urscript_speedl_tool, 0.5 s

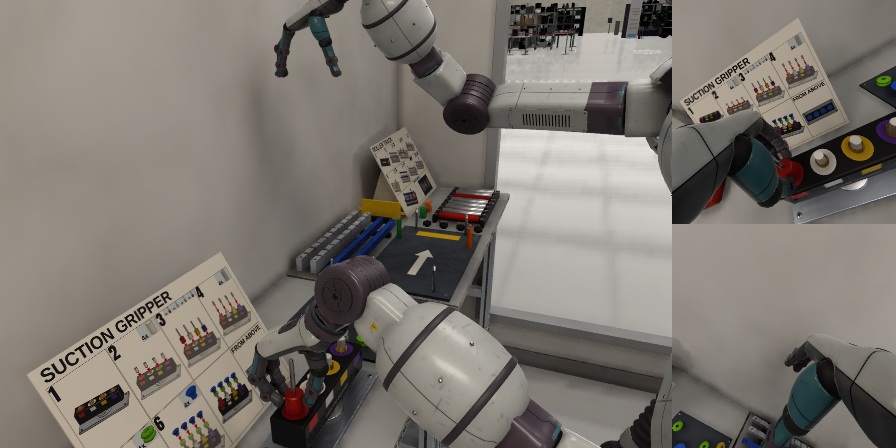R -69 87 1225, 0 100 0, -91 0 42, 119, tips 21 -14 152, 30 130 154, 6 130 155. L -90 558 675, 2 100 1, 95 -1 -30, 28, tips 22 -35 152, 34 -83 154, 9 -83 153. Base. Camera 670, -1 36 93, 100 4 0

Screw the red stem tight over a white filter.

speedl(in_tool([0.000, 0.000, 0.000, 0.00, 0.00, 0.00]), a=5) # right
rq_move(0) # right
set_thumb([0.000, 0.000, 0.000]) # right
set_index([0.000, 0.000, 0.000]) # right
set_middle([0.000, 0.000, 0.000]) # right
speedl(in_tool([0.002, -0.001, 0.000, -0.01, 0.01, -1.16]), a=5) # left
rq_move(191) # left
set_thumb([-0.002, 0.008, 0.003]) # left
set_index([0.000, -0.003, 0.000]) # left
set_middle([0.000, 0.007, 0.002]) # left
set_base([0.000, 0.000, 0.000])
